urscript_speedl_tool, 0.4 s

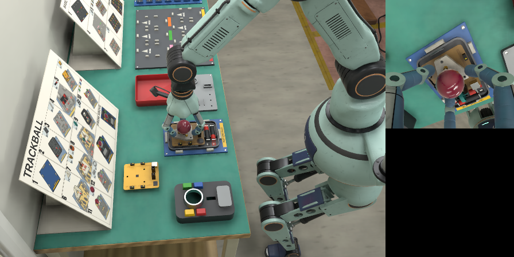R -22 918 752, 1 100 0, 82 -1 57, 54, tips 0 -35 147, 30 18 147, -30 18 146. Base. Camera 972, 0 78 63, 100 -1 0

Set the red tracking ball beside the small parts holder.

speedl(in_tool([0.000, 0.000, 0.002, 0.00, 0.00, 0.00]), a=5)
rq_move(176)
set_thumb([0.000, 0.013, 0.000])
set_index([-0.011, -0.008, 0.000])
set_middle([0.012, -0.007, 0.000])
set_base([0.000, 0.000, 0.000])
